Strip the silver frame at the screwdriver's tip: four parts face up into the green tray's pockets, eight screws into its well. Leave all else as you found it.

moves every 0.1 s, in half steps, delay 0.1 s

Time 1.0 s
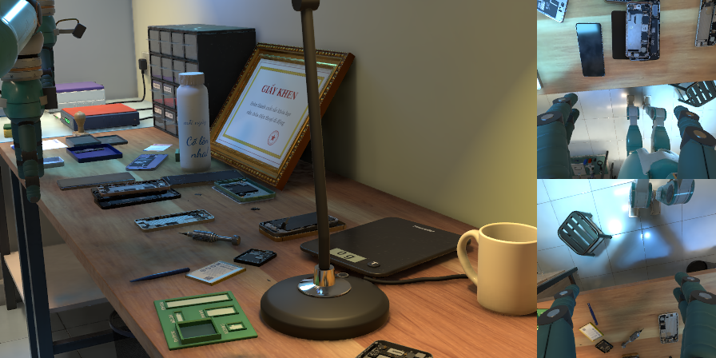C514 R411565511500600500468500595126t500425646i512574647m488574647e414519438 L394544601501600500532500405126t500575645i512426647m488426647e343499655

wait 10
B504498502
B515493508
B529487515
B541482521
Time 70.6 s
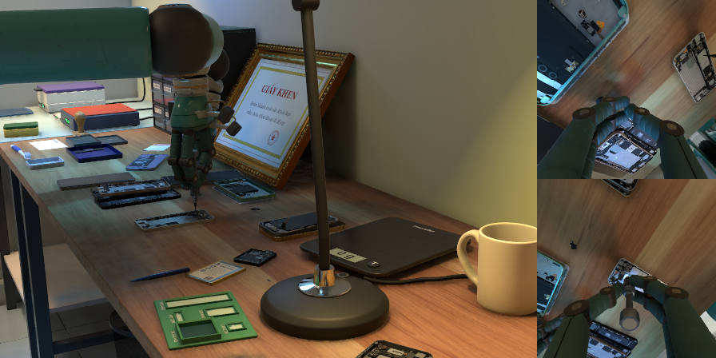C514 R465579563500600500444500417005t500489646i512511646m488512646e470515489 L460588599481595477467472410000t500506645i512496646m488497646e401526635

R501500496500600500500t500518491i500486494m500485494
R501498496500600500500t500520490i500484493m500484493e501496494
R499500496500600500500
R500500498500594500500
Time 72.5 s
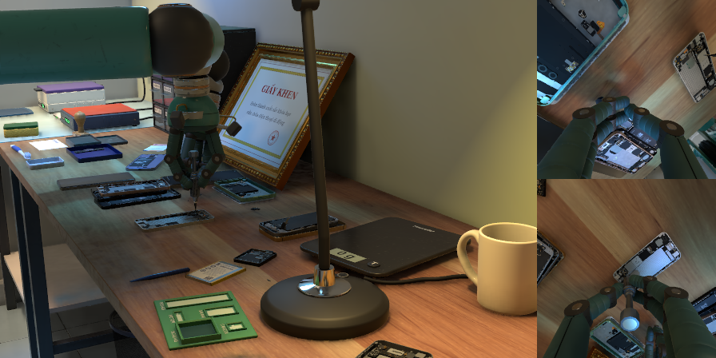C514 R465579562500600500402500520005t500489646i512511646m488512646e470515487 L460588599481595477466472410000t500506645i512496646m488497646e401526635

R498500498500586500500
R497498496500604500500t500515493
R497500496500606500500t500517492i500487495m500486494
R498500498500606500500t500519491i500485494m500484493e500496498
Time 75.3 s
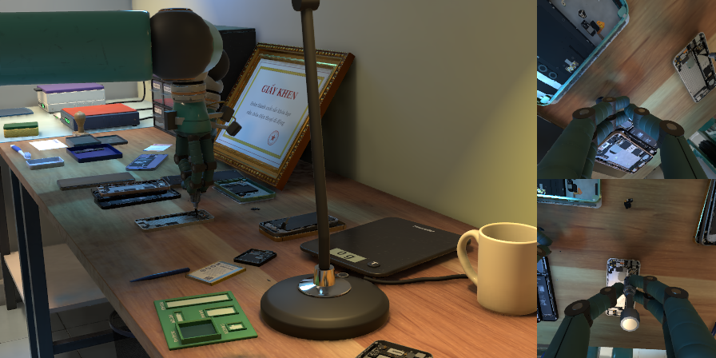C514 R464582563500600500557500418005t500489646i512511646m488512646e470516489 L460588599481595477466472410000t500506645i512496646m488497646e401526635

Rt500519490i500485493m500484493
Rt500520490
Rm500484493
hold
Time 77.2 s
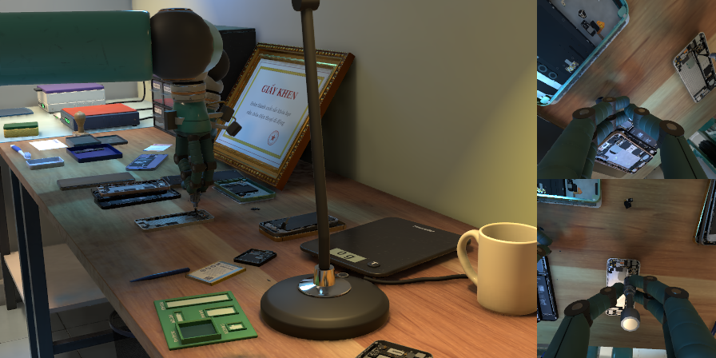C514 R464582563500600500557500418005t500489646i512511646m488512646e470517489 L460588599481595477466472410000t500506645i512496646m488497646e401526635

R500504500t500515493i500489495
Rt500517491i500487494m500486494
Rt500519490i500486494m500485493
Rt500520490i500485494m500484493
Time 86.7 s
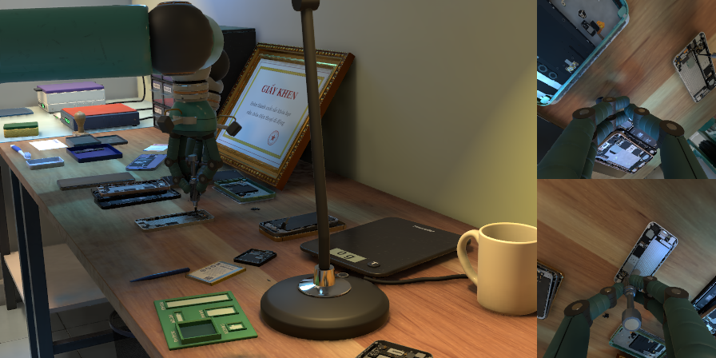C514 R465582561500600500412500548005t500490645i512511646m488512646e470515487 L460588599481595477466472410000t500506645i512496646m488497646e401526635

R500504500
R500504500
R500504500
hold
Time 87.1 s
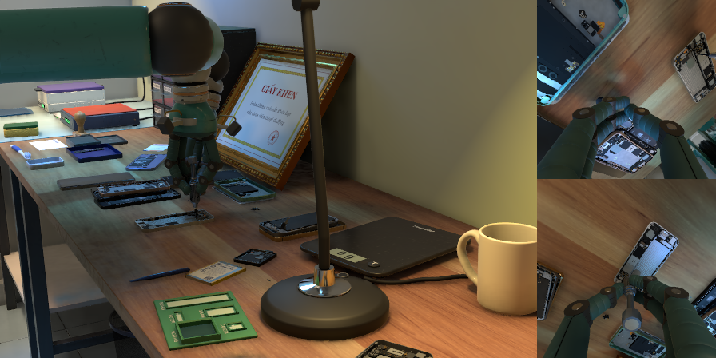C514 R465582561500600500412500548005t500490645i512511646m488512646e470515487 L460588599481595477466472410000t500506645i512496646m488497646e401526635

Rt500516493i500488495m500487495
Rt500518491i500486494m500485494
Rt500520490i500485493m500484493
hold
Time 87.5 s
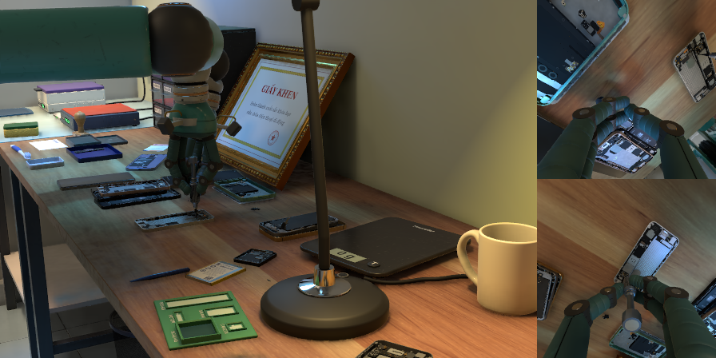C514 R465582561500600500412500548005t500490645i512511646m488512646e470515487 L460588599481595477467472410000t500506645i512496646m488497646e401526635

hold
hold
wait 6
R500500500
R500498500
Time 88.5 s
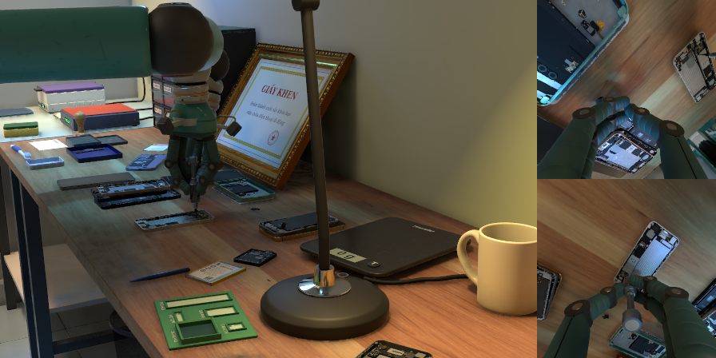C514 R465582561500600500412500548004t500490645i512511646m488512646e470515487 L460588599481595477466472410000t500506645i512496646m488497646e401526635

Rt500517492i500487495m500486494
Rt500513494i500490496m500488495
R498500500
R498502500
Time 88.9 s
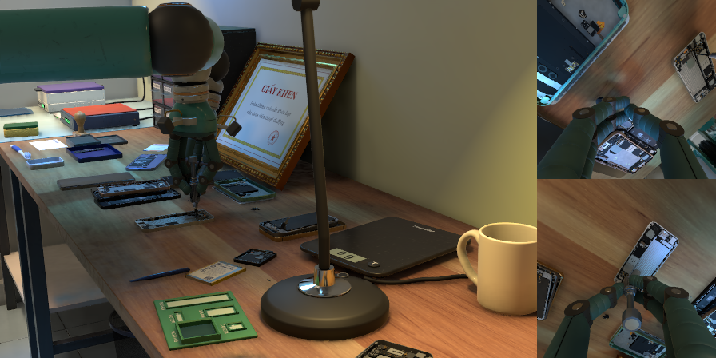C514 R465582561500600500412500548005t500490645i512511646m488512646e470515487 L460588599481595477466472410000t500506645i512496646m488497646e401526635

R500504500
R500504500
R500504500
Rt500516492i500488495m500487494
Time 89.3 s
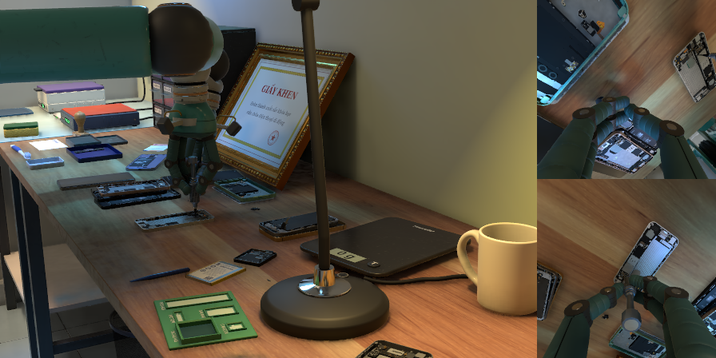C514 R465582561500600500412500548005t500490645i512511646m488512646e470515487 L460588599481595477466472410000t500506645i512496646m488497646e401526635

Rt500518491i500486494m500485493
Rt500520490i500485494m500484493
hold
hold
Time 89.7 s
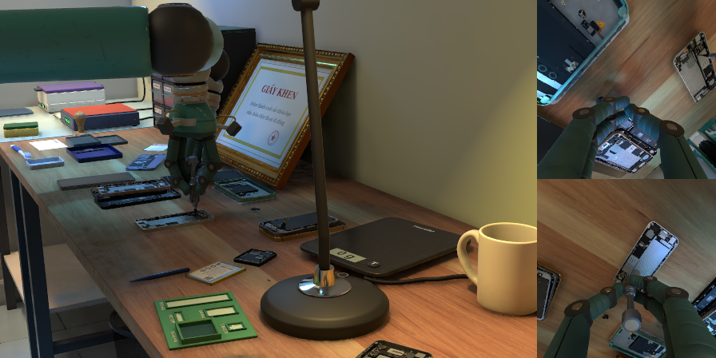C514 R465582561500600500412500548004t500490645i512511646m488512646e470515487 L460588599481595477467472410000t500506645i512496646m488497646e401526635

hold
hold
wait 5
R500502500
R500498500
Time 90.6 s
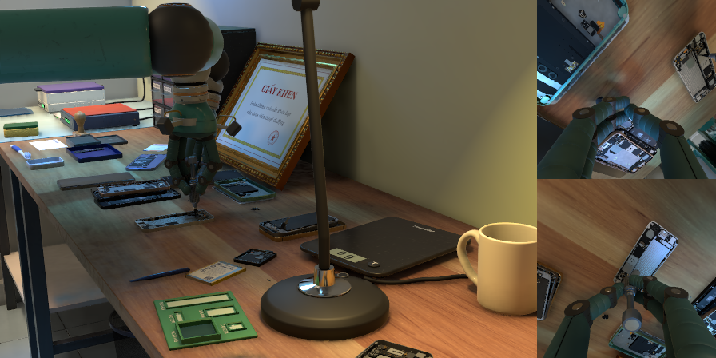C514 R465582561500600500412500548004t500490645i512511646m488512646e470515487 L460588599481595477466472410000t500506645i512496646m488497646e401526635

hold
R502500500t500517492i500487495m500486494
Rt500513494i500490496m500488496
R500502500
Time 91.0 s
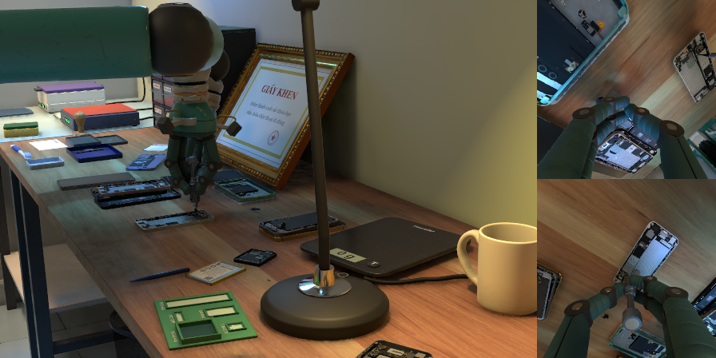C514 R465582561500600500412500548005t500490645i512511646m488512646e470515487 L460588599481595477466472410000t500506645i512496646m488497646e401526635

R500504500m500488495
R500506500
Rt500516492i500488495m500487494
Rt500518491i500486494m500485493
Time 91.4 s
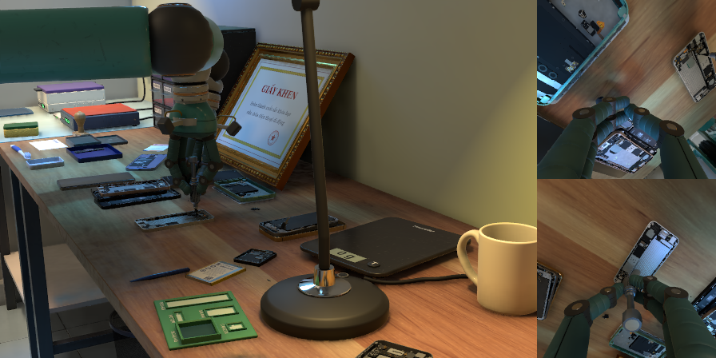C514 R465582561500600500412500548005t500490645i512511646m488512646e470515487 L460588599481595477466472410000t500506645i512496646m488497646e401526635

Rt500520490i500485493m500484493
hold
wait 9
R500504500498472500500
R500504500498440500500
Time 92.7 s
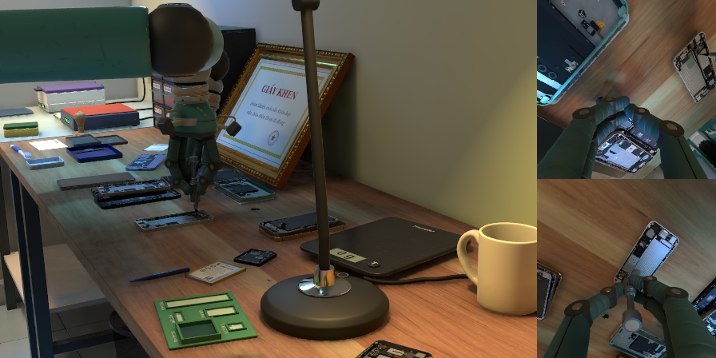C514 R465582561500600500409500541004t500490645i512511646m488511646e470515488 L460588599481595477466472410000t500506645i512496646m488497646e401526635

R500504502500416500500e500498500
R500504502500404500500
R500504502498398500500
R501504504498396500500
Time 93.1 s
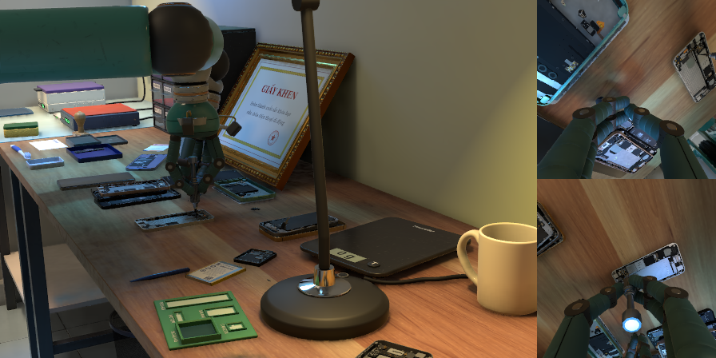C514 R465582562500600500403500477004t500490645i512511646m488511646e470515488 L460588599481595477466472410000t500506645i512496646m488497646e401526635

R501504504500396500500e499498506
R498502502500396500500
R498502502500396500500
R498502502500404500500
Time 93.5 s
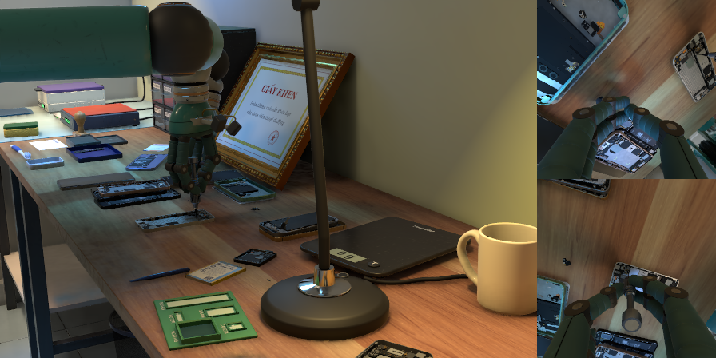C514 R465582563500600500447500416004t500490645i512511646m488511646e470515489 L460588599481595477466472410000t500506645i512496646m488497646e401526635

R500502502500440500500
hold
R500502500500496500500
hold
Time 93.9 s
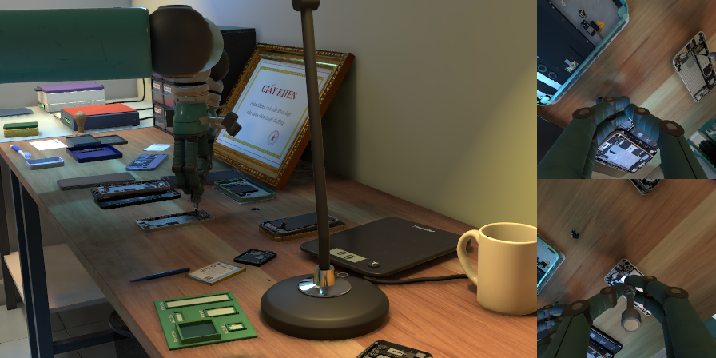C514 R465582563500600500471500404004t500490645i512511646m488511646e470515489 L460588599481595477466472410000t500506645i512496646m488497646e401526635

hold
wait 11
R500498500
R500494500
R500488500t500517491i500488495m500485493
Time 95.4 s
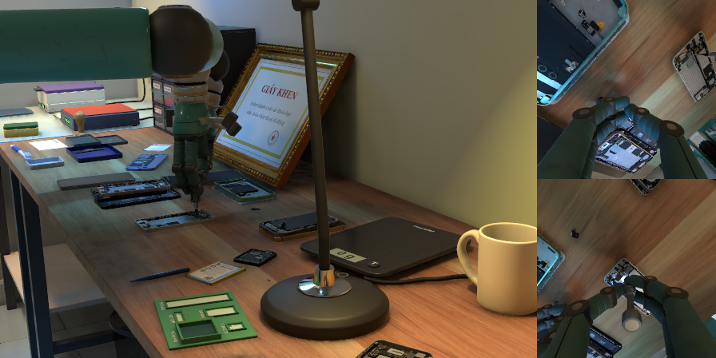C514 R465582563500600500471500404004t500490645i512511646m488512646e470515489 L460588599481595477467472410000t500506645i512496646m488497646e401526635

R500482500500508500500t500514494i500491497m500488495
R502488500500542500500e500486500
R502494500500580500500i500490496e500490500
R504498497500598500500
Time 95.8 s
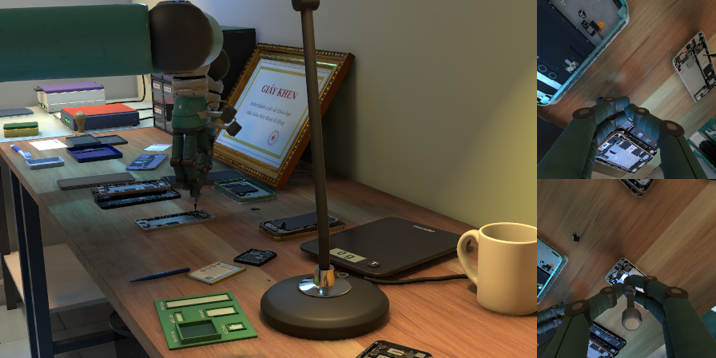C514 R465580563500600500452500412005t500489646i512511646m488512646e470513489 L460588599481595477466472410000t500506645i512496646m488497646e401526635

R502500498500602500500t500516492i500488495m500487494
R501502496500604500500t500518490i500487494m500485493e500498500
R499500496500604500500t500520489i500485493m500484492
R500498498500604500500
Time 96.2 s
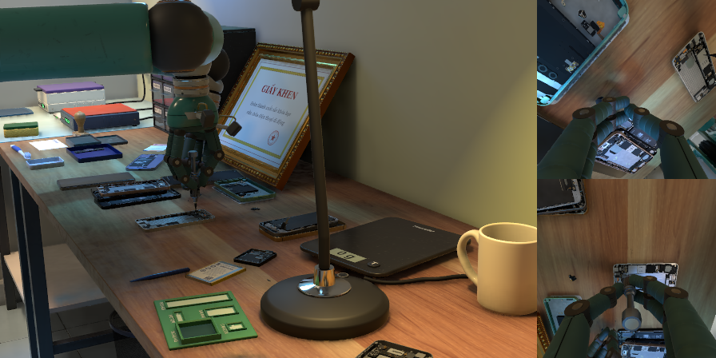C514 R465580562500600500408500460005t500490645i512511646m488512646e470513488 L460588599481595477466472410000t500506645i512496646m488497646e401526635

R500500498500602500500
R499500496502602500500e501496494
R499500496502604500500
R498500498500604500500
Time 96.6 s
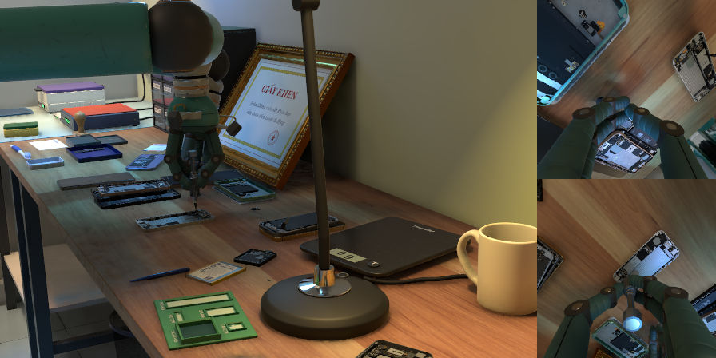C514 R465579561500600500410500543004t500490645i512511646m488512646e470513487 L460589599481595477467472410000t500506645i512496646m488497646e401526635

R498500498500602500500e500496500
R496500499500602500500
R496500499500604500500
R496500499500604500500
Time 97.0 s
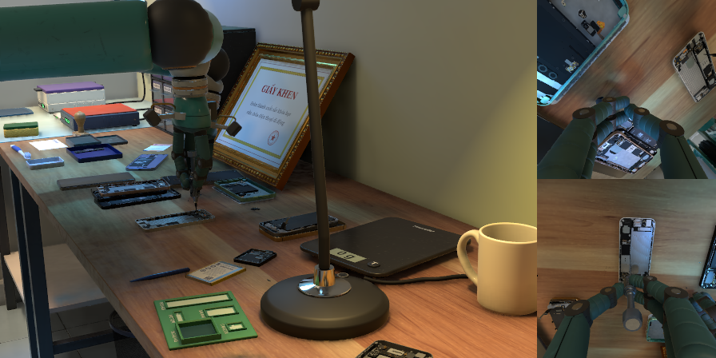C514 R465579561500600500464500593004t500490645i512511646m488512646e470513487 L460588599481595477467472410000t500506645i512496646m488497646e401526635

R498500500500602500500e500496498
R498500502502602500500
R496500503502604500500
R496500501500604500500
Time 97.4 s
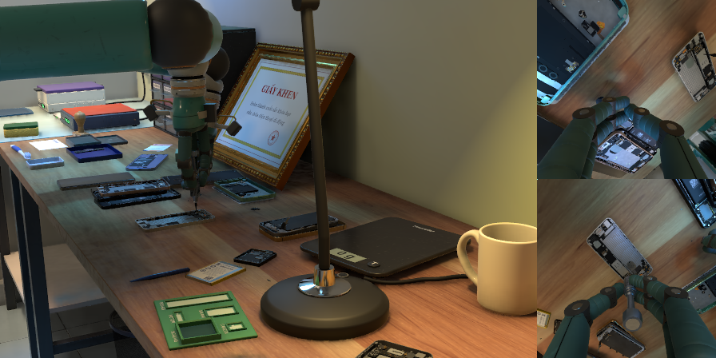C514 R464579561500600500539500592004t500490645i512511646m488512646e470513487 L460588599481595477466472410000t500506645i512496646m488497646e401526635

R498500502500602500500e499494506
R499500504500602500500
R499498504500596500500
R498500500500562500500
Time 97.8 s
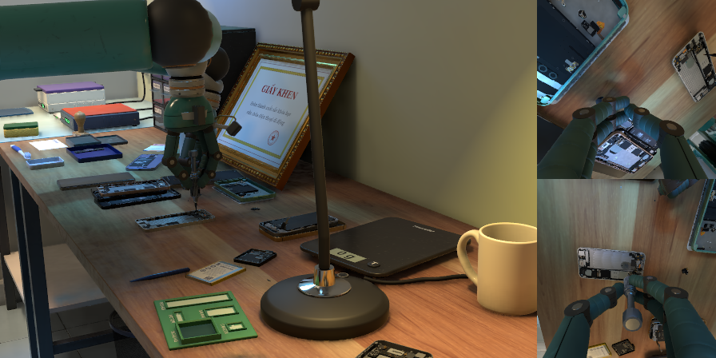C514 R463579562500600500591500541004t500490645i512511646m488512646e470512488 L460588599481595477466472410000t500506645i512496646m488497646e401526635

R500500500
Rt500517492i500487495m500485494
R500500500500500500500t500513494i500490496m500488495
R500500500
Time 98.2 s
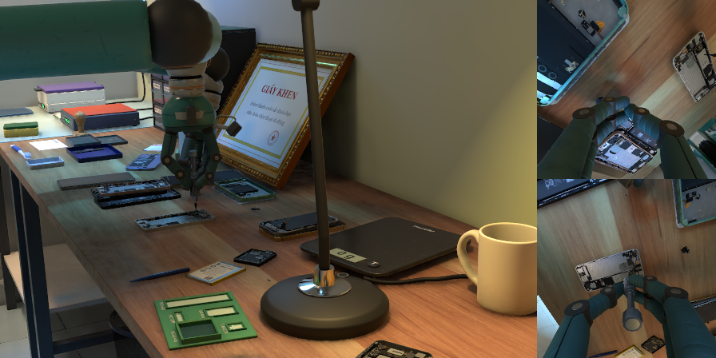C514 R463579562500600500597500523005t500490645i512511646m488512646e470513488 L460588599481595477466472410000t500506645i512496646m488497646e401526635

hold
hold
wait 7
R500500502500544500500
R501500504502588500500e500496500
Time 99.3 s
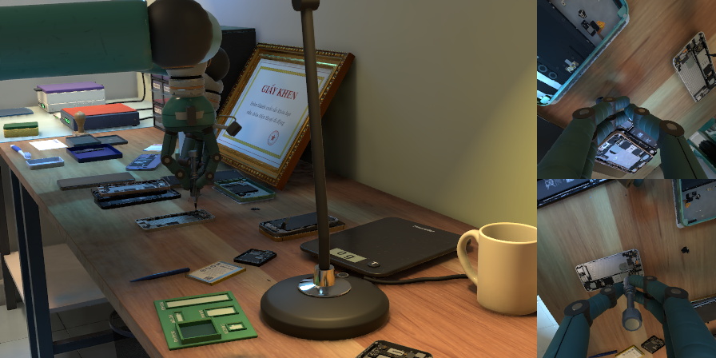C514 R463579562500600500598500520005t500490645i512511646m488512646e470513488 L460588599481595477467472410000t500506645i512496646m488497646e401526635

R501500504502606500500t500515493i500489496
R502498502500606500500t500517492i500487495m500486494
R502500502500606500500t500519490i500486494m500484493e499494506
R502502502500598500500t500520490i500485494
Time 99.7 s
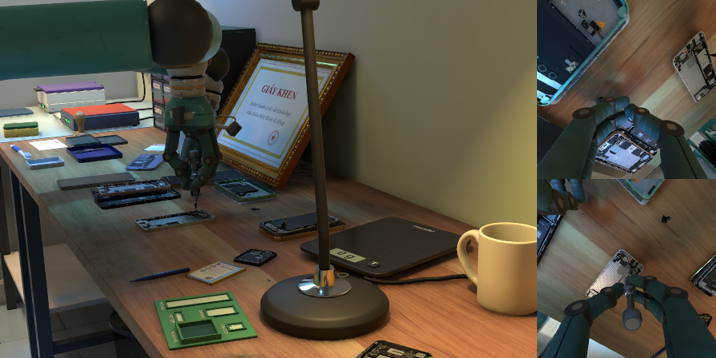C514 R464579562500600500584500446005t500490645i512511646m488512646e470512489 L460588599481595477467472410000t500506645i512496646m488497646e401526635

R503504504500562500500
R501508504500524500500
R500510502t500517491i500487494m500485493
R500510500t500513494i500490496m500488495
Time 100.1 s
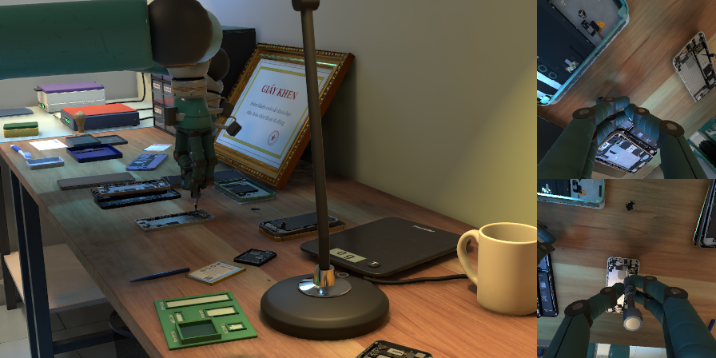C514 R464580563500600500559500419004t500490645i512511646m488512646e470512489 L460588599481595477467472410000t500506645i512496646m488497646e401526635

R502506500
R502504500
R500504500
R500504500
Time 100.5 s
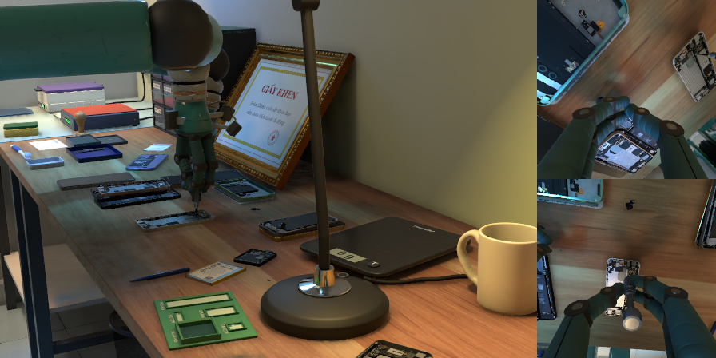C514 R464582563500600500559500419005t500490645i512511646m488512646e470513490 L460588599481595477466472410000t500506645i512496646m488497646e401526635

Rt500515493i500489495
Rt500517492i500487495m500486494
Rt500519490i500486493m500484493
Rt500520490i500485494
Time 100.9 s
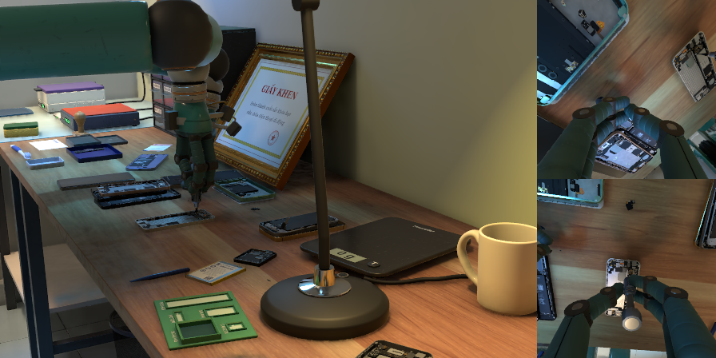C514 R464582563500600500559500419005t500490645i512511646m488512646e470513490 L460588599481595477466472410000t500506645i512496646m488497646e401526635

hold
hold
hold
hold
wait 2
